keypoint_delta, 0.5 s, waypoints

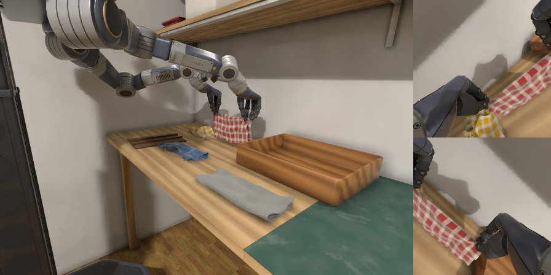R 168 161 906, 10 99 9, 73 -13 67, 0, tips 13 35 125, 19 47 124, 5 50 125, -12 47 122, -28 49 109. L 44 160 1081, 12 99 6, -87 13 -48, 0, tips 16 -43 125, 25 -51 126, 5 -50 126, -13 -47 121, -28 -49 109. Base. Camera 1070, 0 27 96, 100 -1 0

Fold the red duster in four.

R501498500501499503501499503t505526490i500489495m500494497r500500500l500500500 L500498500502499500502499500t502475490i495514495m500508496r500500500l500500500 B500500500
